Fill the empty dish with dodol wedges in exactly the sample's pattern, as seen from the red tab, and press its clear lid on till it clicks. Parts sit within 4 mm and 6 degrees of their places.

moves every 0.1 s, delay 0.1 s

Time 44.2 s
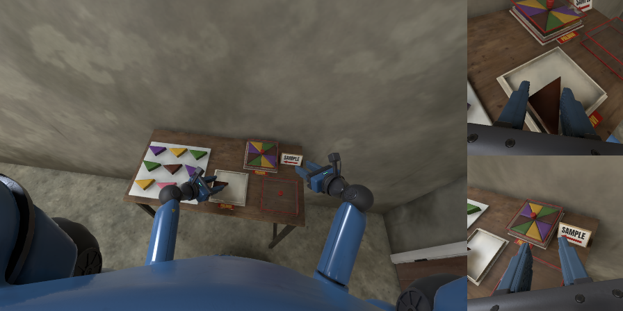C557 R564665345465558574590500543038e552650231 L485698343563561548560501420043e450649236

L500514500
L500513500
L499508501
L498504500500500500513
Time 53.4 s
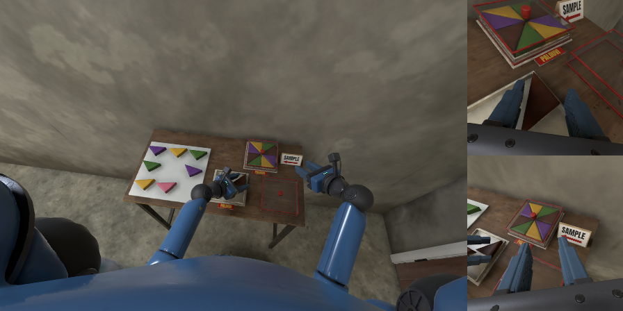C557 R564665345465558574590500543038e552650231 L511703349566557549560500420056e446650246

L475479499506485488500
L463477499509478483500
L455475498510472482500
L452477498508470484500
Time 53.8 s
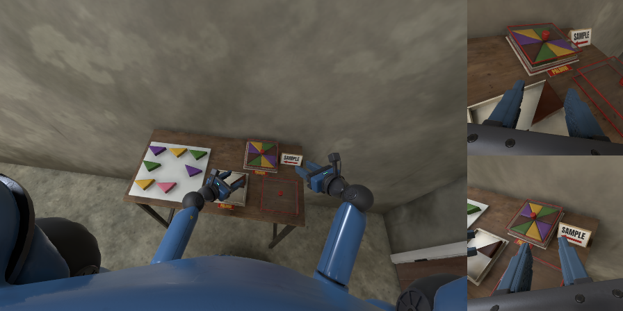C557 R564665345465558574590500543038e552650231 L501693348561542567575495434056e444649234

L455478499507471486500
L463485500504477490500
L477495500501486495500
L488497500501492497500
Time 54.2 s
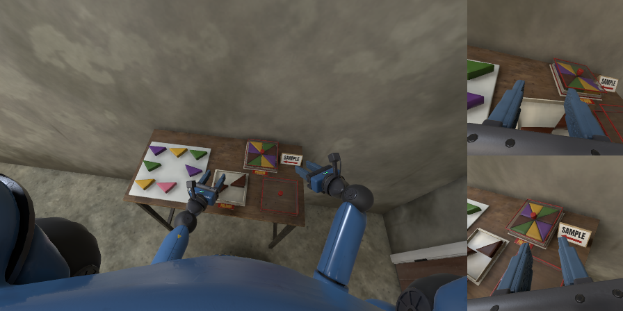C557 R564665345465557574590500543038e552650232 L482685347536524590593482468056e440644222

L495497500
hold
hold
hold
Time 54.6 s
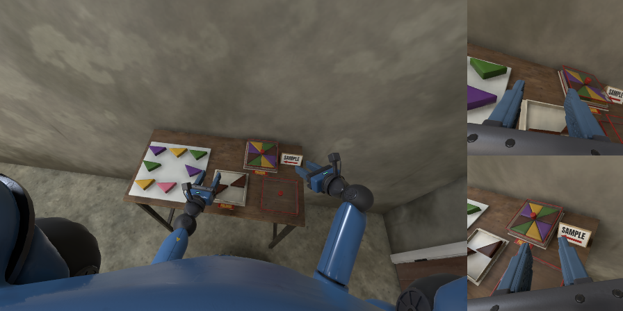C557 R564665345465558574590500543038e552650231 L479684347530523593594480474056e439644221

hold
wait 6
L500491500501500500500
L499483500503500499500
L491480499503495496500
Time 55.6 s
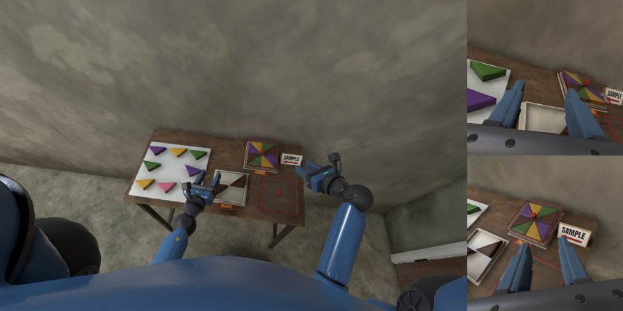C557 R564665345465558574590500543038e552650231 L479681347530521593594480474056e439644220

L482480499503489494500
L473488500501483493500
L467500500497479493500
L463506499495477492500
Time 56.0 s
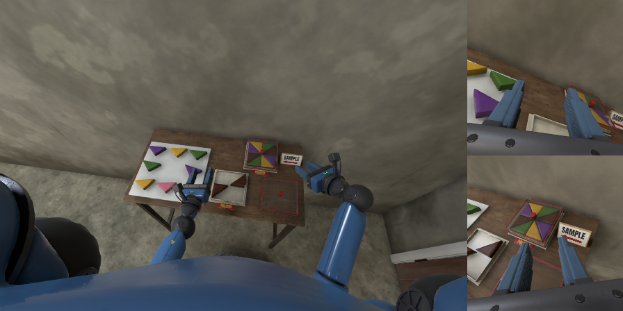C557 R564665345465558574590500543038e552650232 L469675347513517598596472492056e437642218

L458511499491474491500
L454516499487470490500
L454521499484469490500
L457523498483470489500
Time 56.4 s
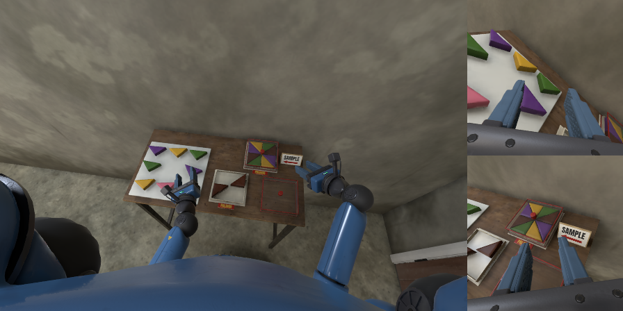C557 R564665345465558574590500543038e552650232 L451681346477533592585461535056e436643219

L460521498482471487500
L461519499481472486500
L462514499481473483500
L462510499482474481500
